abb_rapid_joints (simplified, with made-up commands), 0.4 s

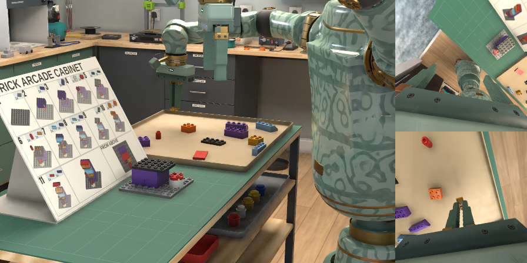R joints 109 84 -107 92 -121 99 -71, 427 -543 77, 1 -2 -100, 75 -66 2, 9. L joints 142 44 -110 104 160 -116 94, 446 216 306, 0 0 -100, 0 -100 0, 110. Torso joints 290. Base. Camera 664 1408 499, -15 -96 -25, -99 15 1
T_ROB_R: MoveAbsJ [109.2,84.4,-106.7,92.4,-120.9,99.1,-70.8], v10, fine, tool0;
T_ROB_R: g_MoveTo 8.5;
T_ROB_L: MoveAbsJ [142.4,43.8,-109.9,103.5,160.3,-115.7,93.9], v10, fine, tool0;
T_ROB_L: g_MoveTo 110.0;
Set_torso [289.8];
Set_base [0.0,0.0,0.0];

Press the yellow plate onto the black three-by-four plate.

T_ROB_R: MoveAbsJ [107.5,80.8,-104.6,108.6,-122.1,99.4,-52.8], v300, fine, tool0;
T_ROB_R: g_MoveTo 0.0;
T_ROB_L: MoveAbsJ [142.2,43.9,-109.9,103.6,160.0,-115.6,93.9], v10, fine, tool0;
Set_torso [290.8];
